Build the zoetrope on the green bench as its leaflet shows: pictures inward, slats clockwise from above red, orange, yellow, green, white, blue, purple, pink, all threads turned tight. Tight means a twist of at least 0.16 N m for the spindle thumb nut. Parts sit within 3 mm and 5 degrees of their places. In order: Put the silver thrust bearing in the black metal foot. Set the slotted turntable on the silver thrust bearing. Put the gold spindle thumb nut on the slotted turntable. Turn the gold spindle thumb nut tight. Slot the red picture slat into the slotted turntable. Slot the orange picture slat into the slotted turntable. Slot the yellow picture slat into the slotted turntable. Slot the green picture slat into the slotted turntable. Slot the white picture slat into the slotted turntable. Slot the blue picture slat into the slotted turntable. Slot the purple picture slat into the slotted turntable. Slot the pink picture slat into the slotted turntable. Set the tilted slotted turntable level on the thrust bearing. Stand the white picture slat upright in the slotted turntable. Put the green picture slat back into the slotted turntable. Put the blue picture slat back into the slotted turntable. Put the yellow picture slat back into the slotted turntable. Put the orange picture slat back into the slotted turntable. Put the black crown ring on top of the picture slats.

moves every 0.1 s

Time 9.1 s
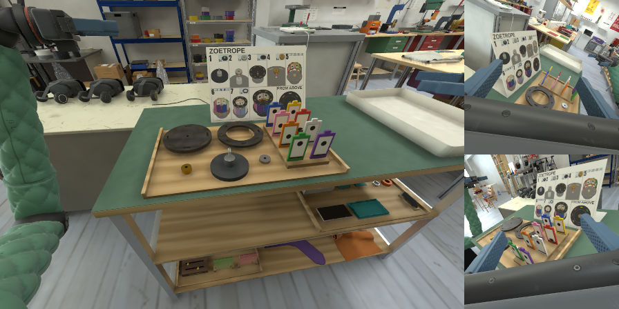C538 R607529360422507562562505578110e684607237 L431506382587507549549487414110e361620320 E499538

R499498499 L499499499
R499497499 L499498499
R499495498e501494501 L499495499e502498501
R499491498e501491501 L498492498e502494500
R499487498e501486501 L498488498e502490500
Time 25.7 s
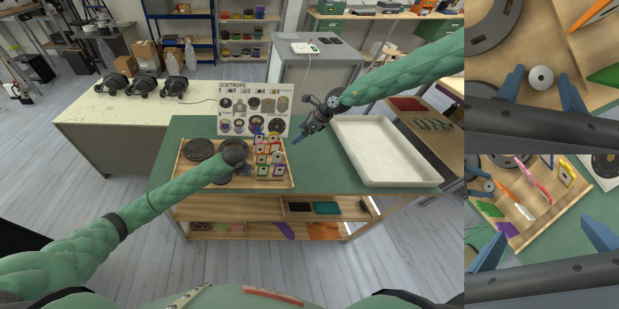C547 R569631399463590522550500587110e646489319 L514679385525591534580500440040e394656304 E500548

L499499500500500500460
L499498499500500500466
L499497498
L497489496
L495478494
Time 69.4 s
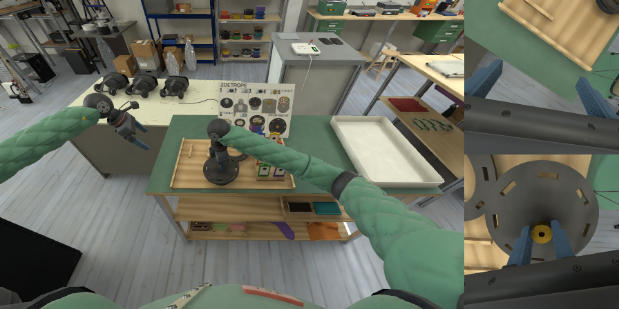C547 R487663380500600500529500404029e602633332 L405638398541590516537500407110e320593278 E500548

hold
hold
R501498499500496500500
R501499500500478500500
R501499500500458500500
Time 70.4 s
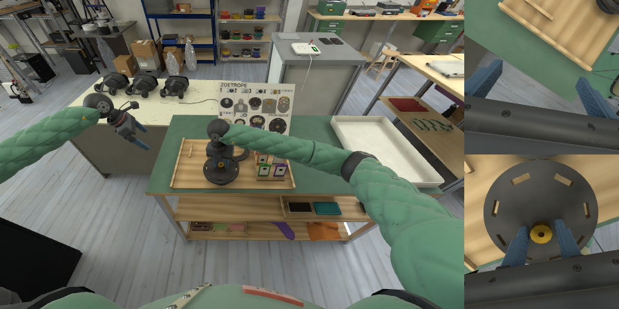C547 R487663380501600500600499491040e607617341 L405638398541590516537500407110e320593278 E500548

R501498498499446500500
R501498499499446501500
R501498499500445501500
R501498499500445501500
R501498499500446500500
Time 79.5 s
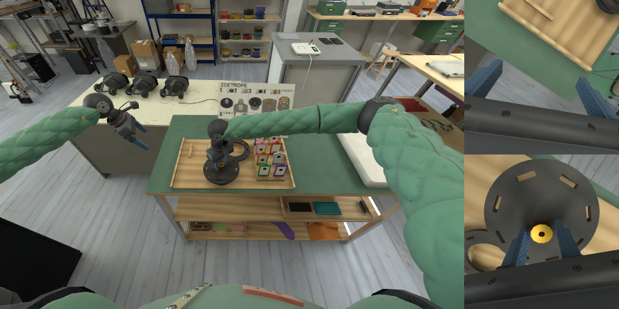C547 R487664380500600499423499436039e608577358 L405638398541590516537500407110e320593278 E500548

hold
R501498499500500500461
hold
hold
hold
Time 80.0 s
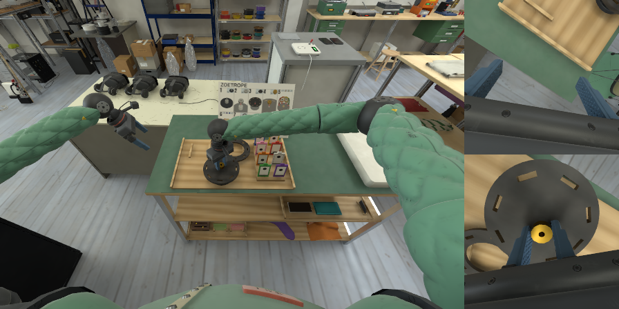C547 R487663380500600499424499435029e608577358 L405638398541590516537500407110e320593278 E500548

hold
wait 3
R501499499500522500500
R501499499500544500500
R501499499500554500500
R501499499500554499500
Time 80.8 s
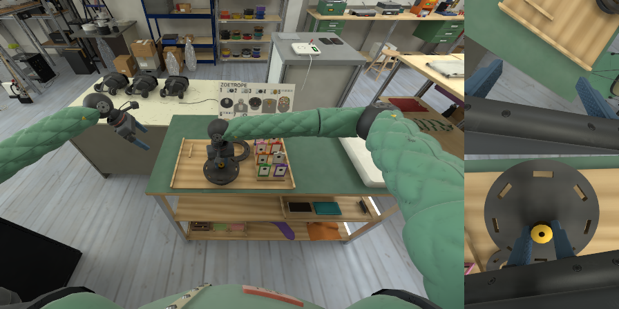C547 R487663380500600499401500488029e609581356 L405638398541590516537500407110e320593278 E500548

R501499499500554499500
R501499499500556499500
R501499499500554500500e496515497
R501499499500554500500
R501499499500555499500
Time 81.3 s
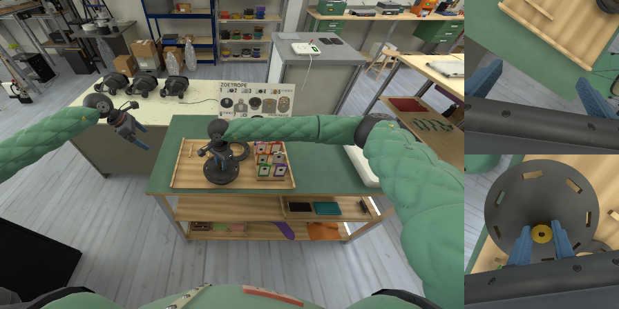C547 R487663380500600499436500577029e610588354 L405638398541590516537500407110e320593278 E500548

R501499499500556499500
R501499499500555499500
R502499499500555500500
R502499499500555500500
R502499499500554499500
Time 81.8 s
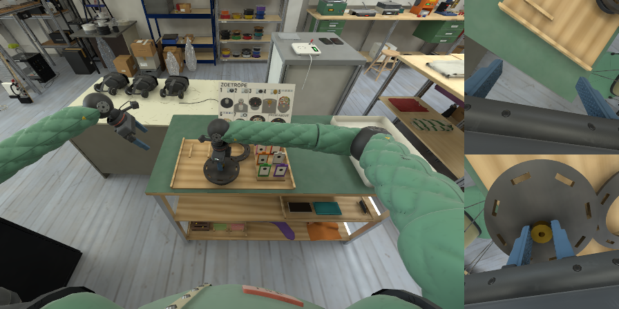C547 R487663380500600499528501596029e610598350 L405638398541590516537500407110e320593278 E500548

R501499498500555499500
R501499498500555499500
R501499498500555500500
R501499498500554500500
R501499498500555499500
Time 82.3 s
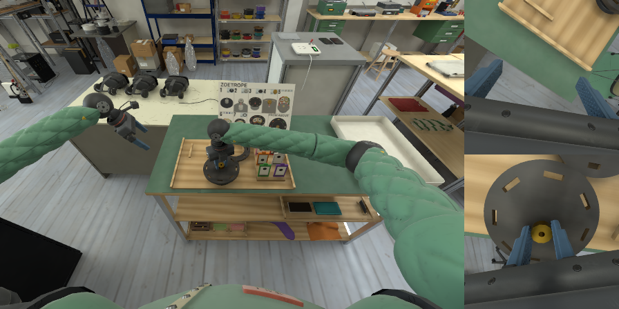C547 R487663380500600499596500529029e609609345 L405638397541590516537500407110e320593278 E500548

R501499498500554499500
R501499498500554500500
R501499498500555500500
R501499498500555499500
R501499498500554499500
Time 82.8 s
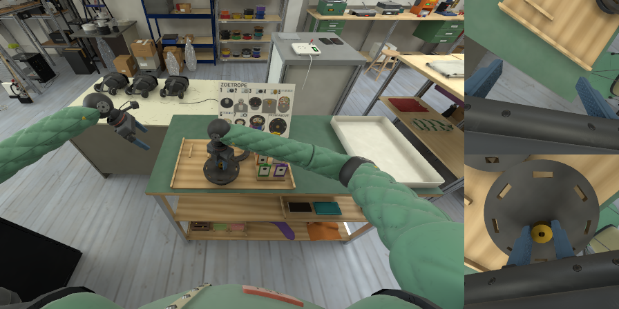C547 R487664380500600500577500436029e607621339 L405638398541590516537500407110e320593278 E500548

R500499498500555500500
R500499498500550500500
R501499498500533500500
hold
R500499498499502500500
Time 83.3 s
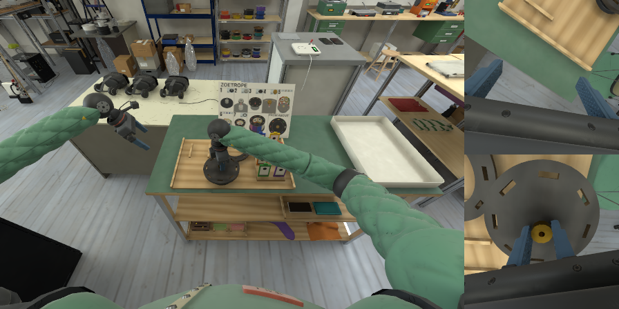C547 R487664380500600500529500404029e603631334 L405638398541590516537500407110e320593278 E500548

hold
hold
R500499498500499500510
hold
R501499499
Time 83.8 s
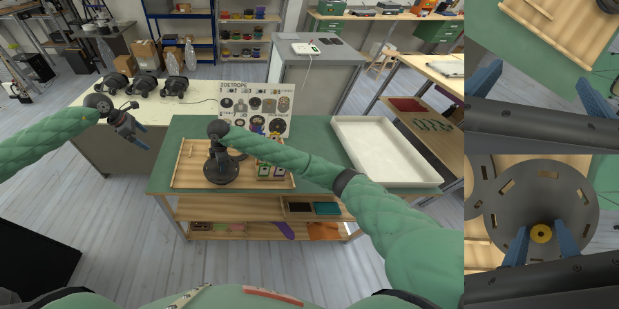C547 R487664380500600500530500404039e603631334 L405638398541590516537500407110e320593278 E500548

hold
R501499499500497501500
R501499499500478501500
R501498499499456500500
R501497499500445500500
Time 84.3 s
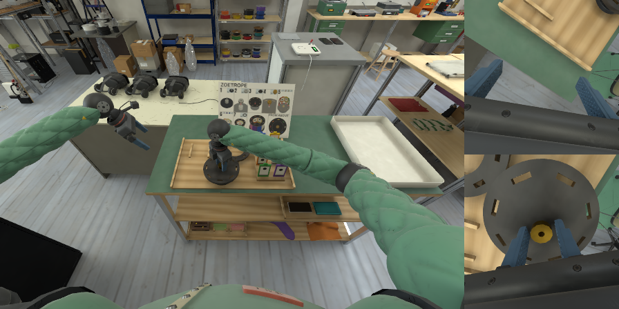C547 R487664380500600499565499424039e604626336 L405638398541590516537500407110e320593279 E500548

R501498499500444501500
R502499499500443501500
R502498499499444500500
R501498498499442500500
R500498499500443501500
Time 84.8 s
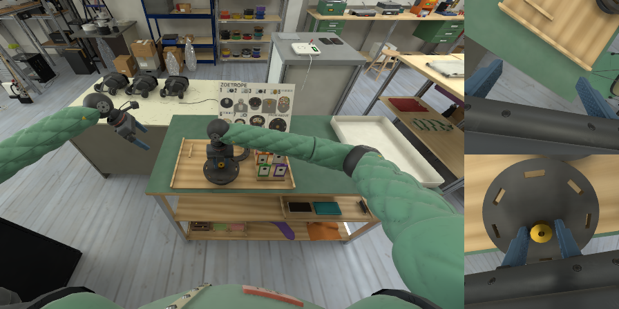C547 R487664380501600499599499516039e608613344 L405638398541590516537500407110e320593278 E500548

R501499499500444501500
R501498499500443501500
R501498499499442501500
R501498499499444500500
R501498499500444500500
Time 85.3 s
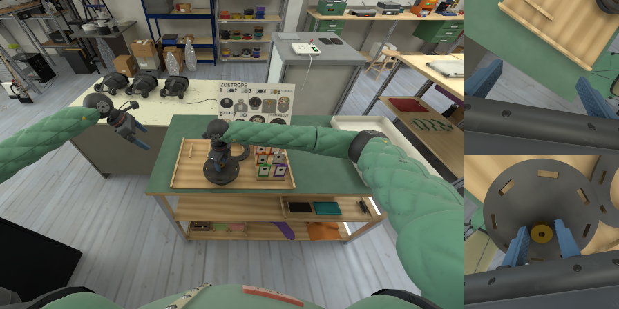C547 R487664380501600499538500593039e609601349 L405638398541590516537500407110e320593278 E500548

R501498499500443501500
R501498499500442501500
R502498499500443501500
R501499499499444500500
R501499499499444500500
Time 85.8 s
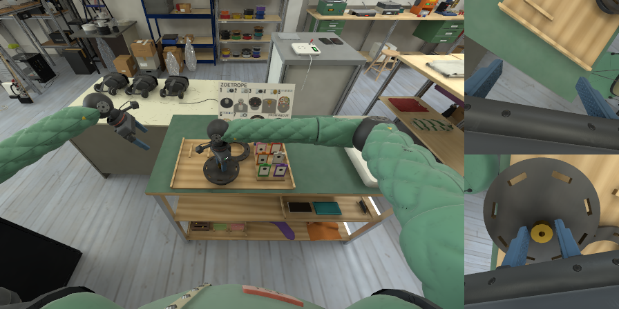C547 R487664380501600500441501580039e610591353 L405638398541590516537500407110e320593278 E500548

R500498499500443500500
R501498499500443501500
R501498499499443501500
R501498499499444500500
R501498499500444500500
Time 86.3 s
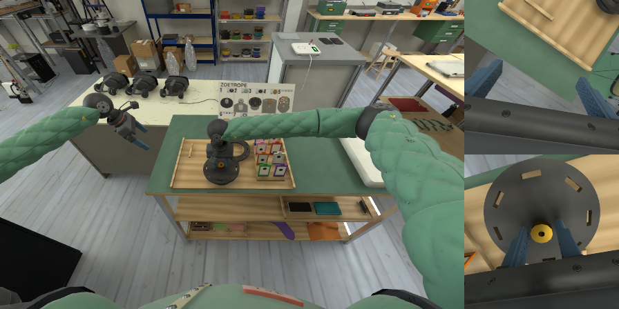C547 R487664380501600500400500491039e609582356 L405638398541590516537500407110e320593278 E500548

R501499499500443501500
R501499498500442501500
R501499498500447500500
R501498499500467500500
R501498499500487500500
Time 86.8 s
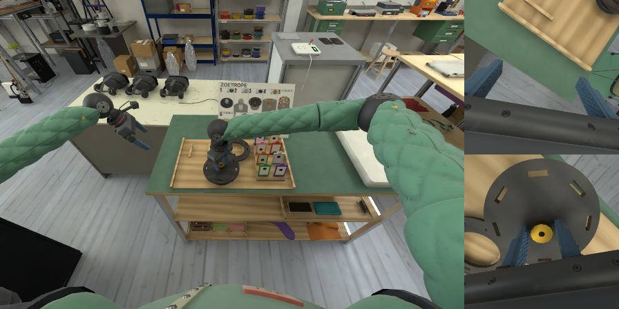C547 R487664380500600500438500421039e608575358 L405638398541590516537500407110e320593278 E500548

hold
R501499499500500500461
hold
hold
hold
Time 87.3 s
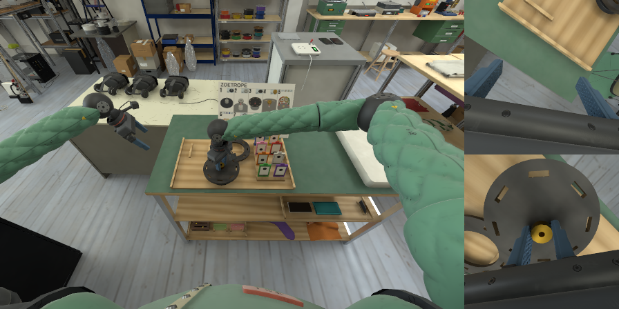C547 R487664380500600500439500421029e608575358 L405638398541590516537500407110e320593278 E500548

R501498499
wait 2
R501499499500509500500
R501501499500524500500
R501503499500535500500
R501504499500538500500
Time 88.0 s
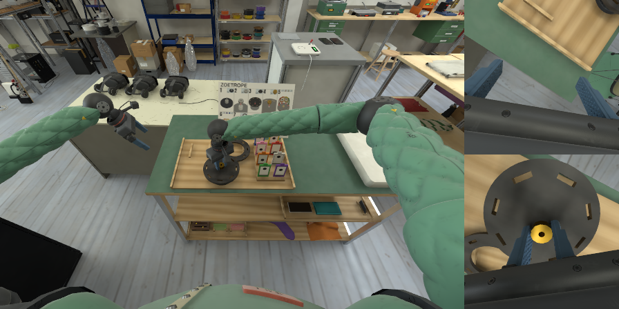C547 R487664380500600500415500447029e608577358 L405637398541590516537500407110e320593278 E500548

R501504499500539500500
R501504499500540500500
R501504499500540500500
R501503499500540500500
R501503499500539500500
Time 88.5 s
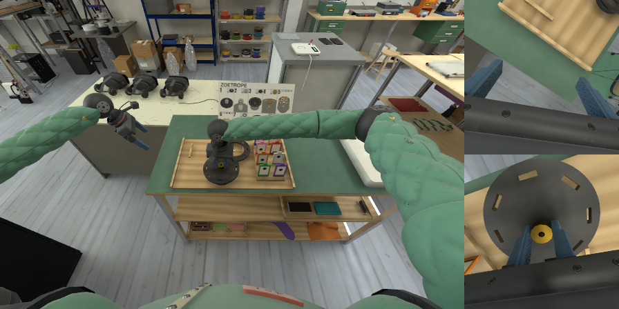C547 R487664380500600500401500515029e609583356 L405638398541590516537500407110e320594279 E500548

R501503499500540500500
R501503499500539500500
R501503499500539500500
R501502499500540500500
R501502499500540500500
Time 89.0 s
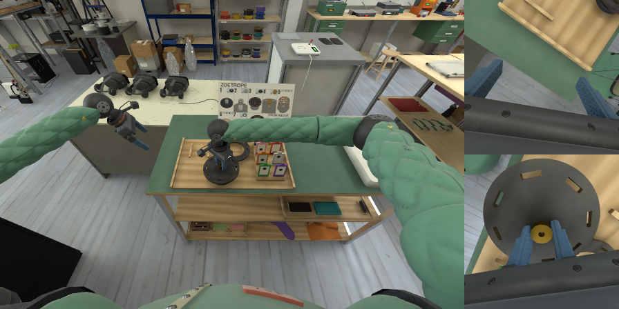C547 R487664380500600500434500575029e609590354 L405638398541590516537500407110e320593279 E500548

R501503499500540500500
R501503499500540500500
R501503499500539500500
R501503499500539500500
R501502499500540500500
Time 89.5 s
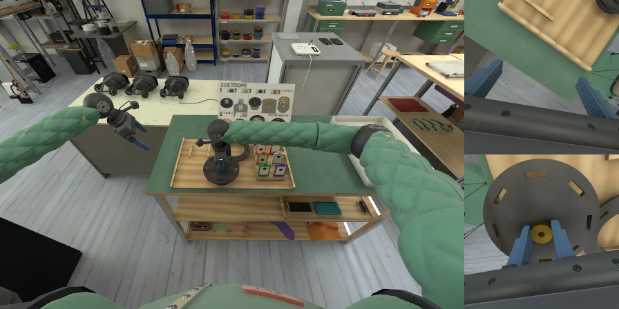C547 R487664380500600500498500600029e610597351 L405638398541590516537500407110e320593279 E500548

R501503499500540500500
R501503499500540500500
R501503499500539499500
R501502499500539499500
R501503499501540500500
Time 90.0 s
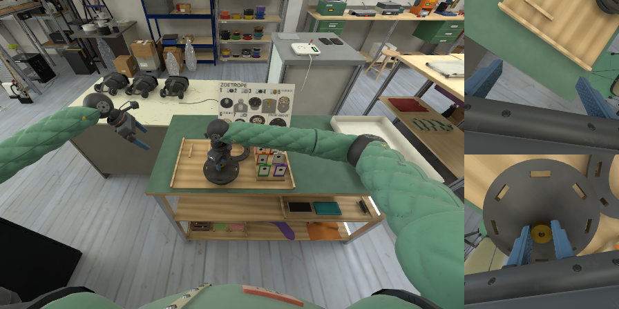C547 R487664380500600499563500577029e609604348 L405638398541590516537500407110e320593279 E500548

R501503499501540500500
R501503499500540500500
R501503498500540500500
R501503498500539500500
R501503498500539500500
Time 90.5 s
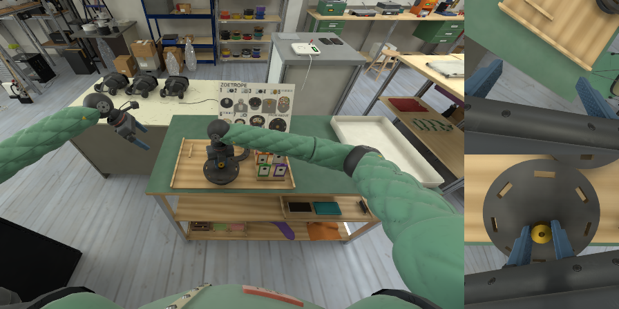C547 R487664380500600500598500517029e608613344 L405638398541590516537500407110e320593279 E500548

R501503498500539500500
R501503498500540500500
R501503498500540500500
R501503498500539500500
R501503498500538500500
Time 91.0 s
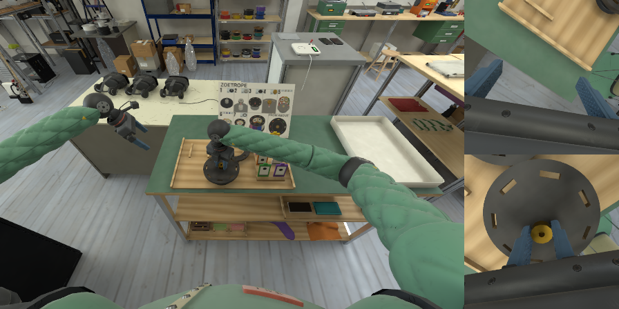C547 R487664380500600500586500450029e606622339 L405638398541590516537500407110e320593279 E500548

R501503498500536500500
R501503498500532500500
R501503498500526500500
R501503498500520500500
R501503498500515500500
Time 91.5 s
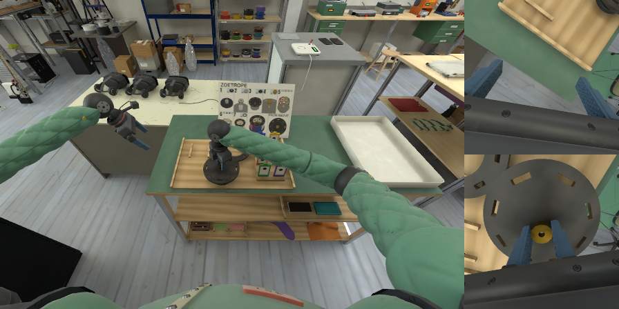C547 R487664381500600500555500416029e604629335 L405638398541590516537500407110e320593279 E500548

hold
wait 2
R501499499
R501500498499501500515
hold
hold
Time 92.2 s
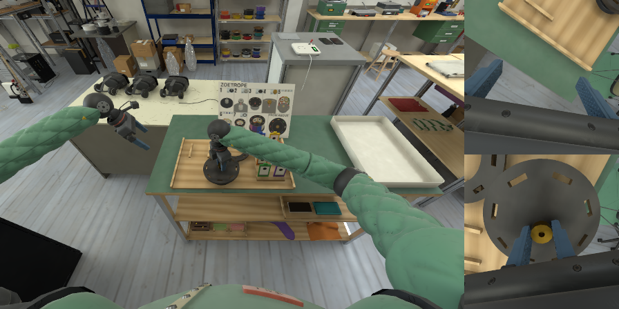C547 R487664380500600500551500414041e603630334 L405638398541590516537500407110e320593279 E500548

hold
R501497499
R501488499e499487511
R502477500501499500500e503474518
R507471502501493499500e507465522
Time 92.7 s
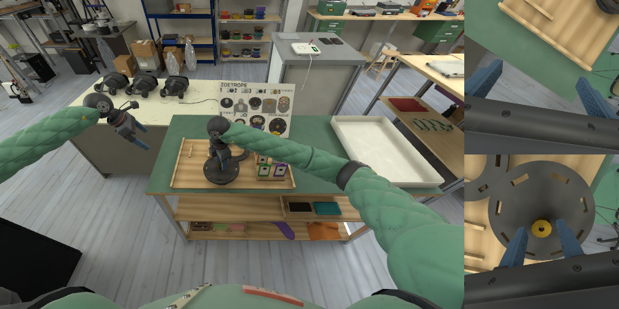C547 R487659380500600500552500414044e605625337 L405638398541590516537500407110e320593278 E500548

R514473505501485498484e513457523
R523480509503475497500e520457518
R529487512504467496500
R533492513505462496500
R532493514505462497500
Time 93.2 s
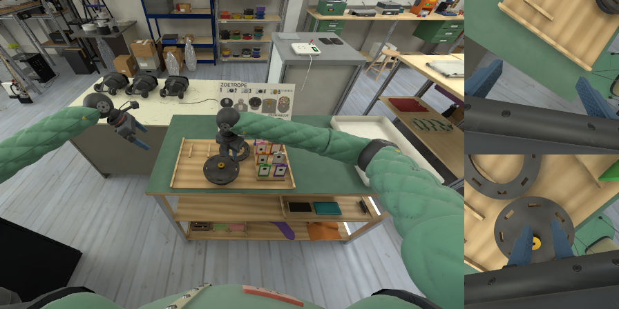C547 R500651386505600509588500453028e617606344 L405638398541590516537500407110e320593278 E500548

R532494515506461497500
R531493515507461498500
R531494515507461499500
R530494515507461501500
R529494514506461502500
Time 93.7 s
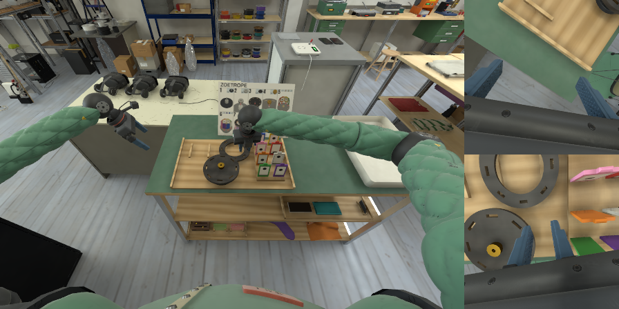C547 R515649395496598521598500520028e634594339 L405638398541590516537500407110e320593278 E500548

R530493514506461502500e533481483
R529494513506460503500e532482482
R528494512506461504500e529485481
R529494512505461505500
R528493511504462506500
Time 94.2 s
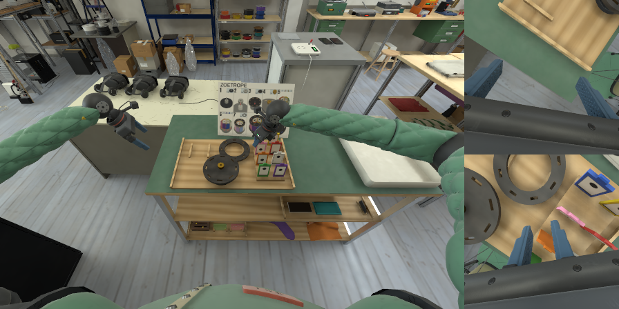C547 R529646402474594520561500579028e652584328 L404638398541590516537500407110e319593278 E500548

R529494511503461507500
R529495510503462507500
R529497510502468506500
R530500510501473505500
R532508511501482503500
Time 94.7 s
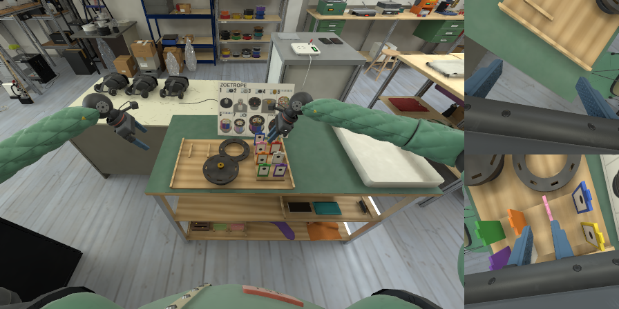C547 R544646408457590503508501600028e660582320 L404638398541590516537500407110e319593278 E500548

R535517512501489502500
R526526509
R513532504500499500500e493512503
R504533500
R502526500
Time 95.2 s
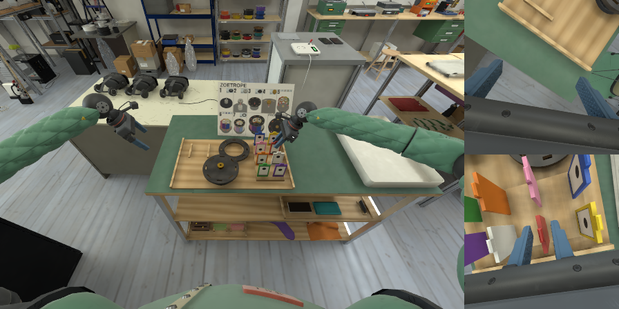C547 R553660412456590501502500600028e660586318 L404638398541590516537500407110e319593278 E500548

R501515499
hold
hold
hold
hold
R500498499500500500472
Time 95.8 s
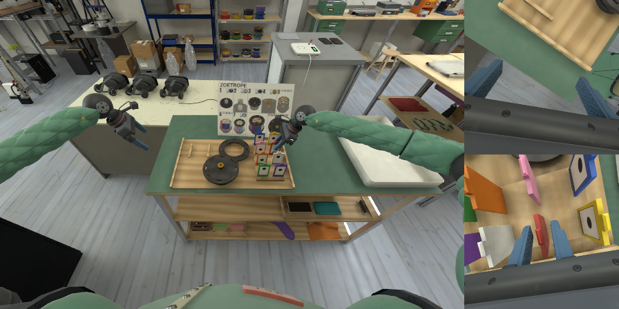C547 R553663412457590501502500600028e660588318 L404638398541590516537500407110e319593278 E500548

hold
hold
R501498499
hold
hold
R501497498
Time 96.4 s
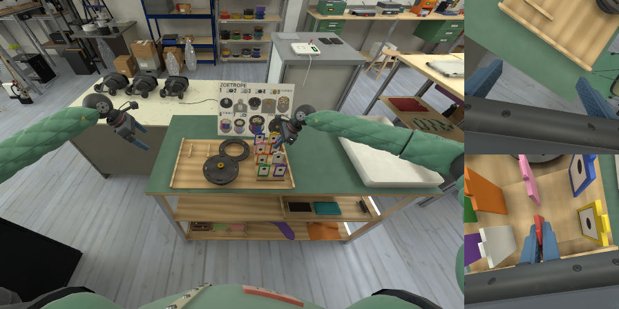C547 R553663412457590501502500600006e660588318 L404638398541590516537500407110e319593278 E500548

R501490498
R501479499
R501466499500502500500
R501457499500504500500
R501449499500505500500
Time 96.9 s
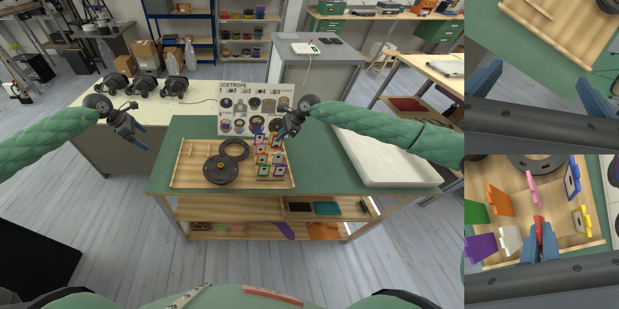C547 R553648412457590503506500600006e662583317 L404638398541590516537500407110e319593278 E500548

R499446499499505500500e502481505
R491450498500509500500e499482508
R481462495500512500500e495488510
R469477492500516501500e489496514
R461491491500518501500
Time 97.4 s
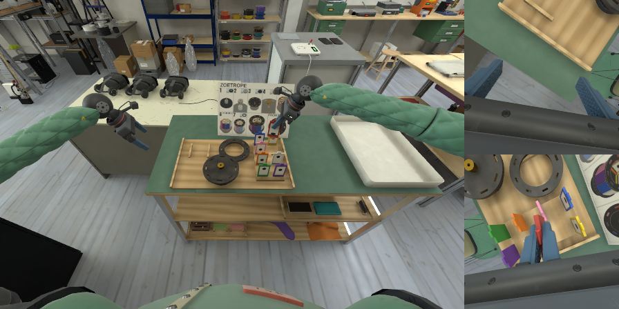C547 R543629410458590511527500596006e663575319 L404638398541590516537500407110e319593278 E500548

R457501489500519500500
R457504489501519500500
R459507489501520500500
R459512489500520500500
R460517489500519501500
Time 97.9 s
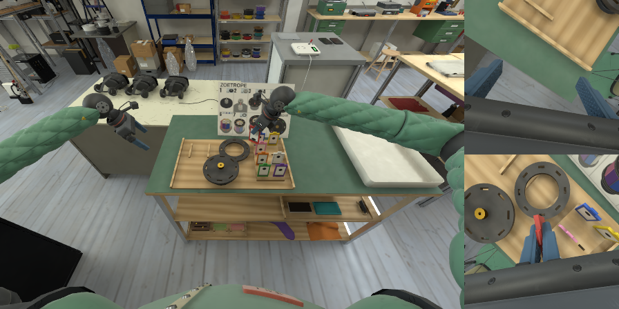C547 R521634405465590525558500581006e653580328 L404638398541590516537500407110e319593278 E500548

R461520489500518501500e469519522
R464518487501516500500
R466515485501512500500
R472511482500507500500
R476507480
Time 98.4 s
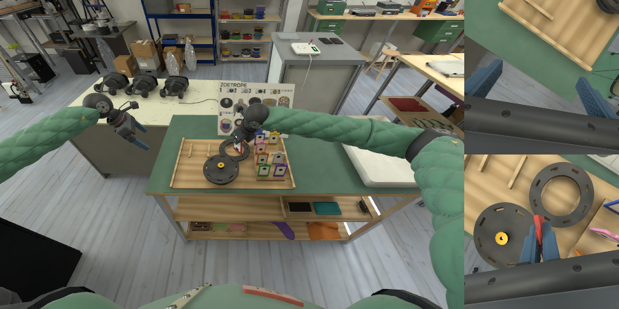C547 R503642398471590532574500567006e640588337 L405638398541590516537500407110e320593278 E500548

R482506482500501500500
R488507486
R494508493
R498508497
R501505499
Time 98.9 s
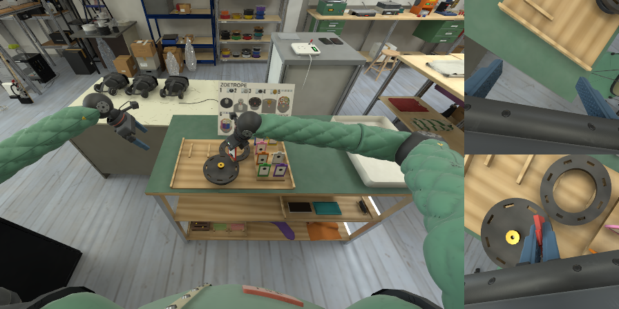C547 R498647393471590533575500567006e636593338 L405638398541590516537500407110e320593278 E500548

hold
hold
R501499498
hold
hold
hold
hold
R501499498
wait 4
R501499500
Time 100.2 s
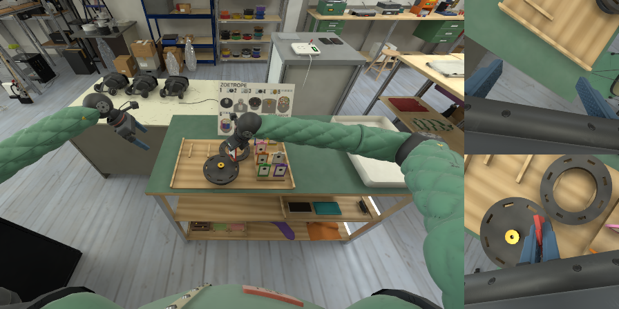C547 R498647393471590533575500567006e636593338 L405638398541590516537500407110e320593278 E500548

R501501500
R501503499
R501505498
R501505499
R501504499
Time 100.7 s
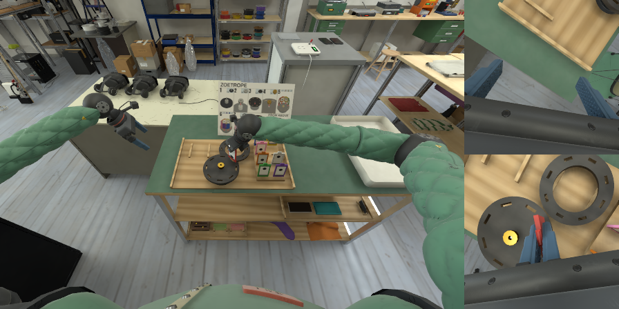C547 R499649393471590533575500567006e635594338 L405638398541590516537500407110e320593278 E500548

R501502499
Re496498504
hold
hold
R498498501500493500500
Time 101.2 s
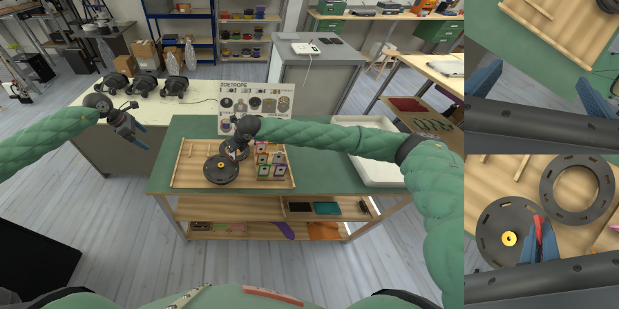C547 R498650393471590533575500567006e635594338 L405637398541590516537500407110e320593278 E500548

R494499504500486500500
R491499506500481500500
R491499505500480500500
R490498504500480500500
R490498503500480501500
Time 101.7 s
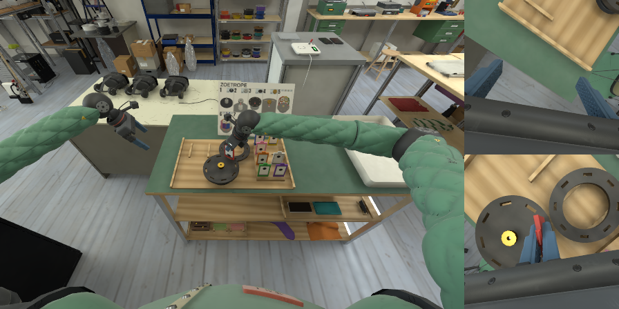C547 R494650396463590522551500586006e633590341 L405637398541590516537500407110e320593278 E500548

R489498502500480501500
R489498502500479500500
R489499501500480500500
R489499500499480500500
R490499499500482500500
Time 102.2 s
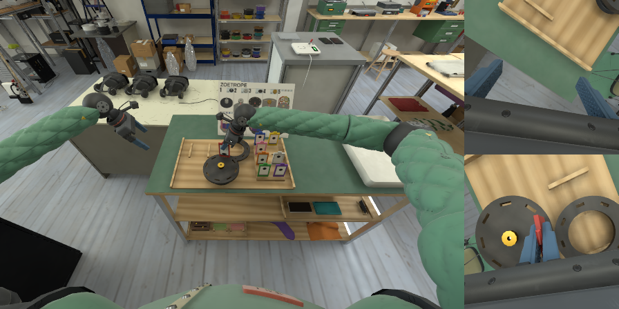C547 R488650398457590507517500599006e628589345 L405637398541590516537500407110e320593278 E500548

R492499499500484500517e484497510
R495499498500490500500
hold
hold
R502498499
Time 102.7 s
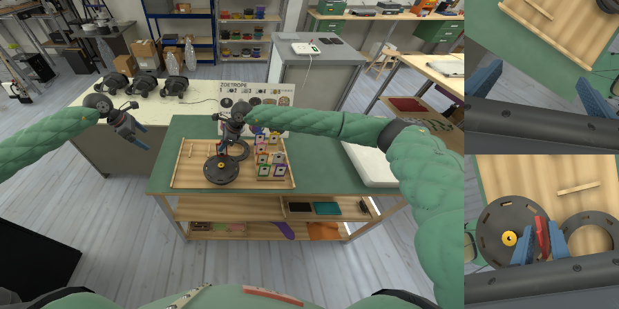C547 R485651397457590500501501600023e625587347 L405638397541590516537500407110e320593278 E500548

hold
hold
hold
R505490499
R511480499
R520469499
